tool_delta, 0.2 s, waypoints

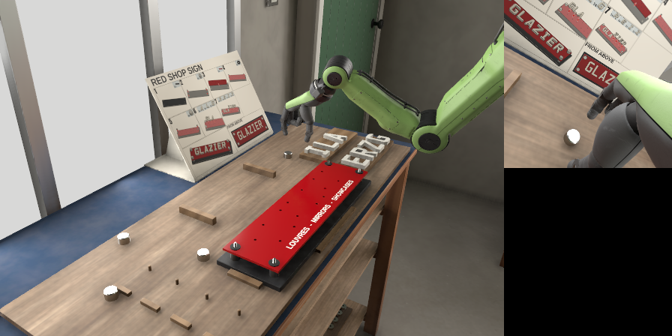R 131 483 1165, 0 100 0, -76 0 65, 38, tips 15 11 124, 15 85 126, 7 44 74, -10 40 66. Base. Camera 579, 0 45 89, 100 -1 0

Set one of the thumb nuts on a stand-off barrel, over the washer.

R493528524499500502486t500510500i500489500m500500500r500500499
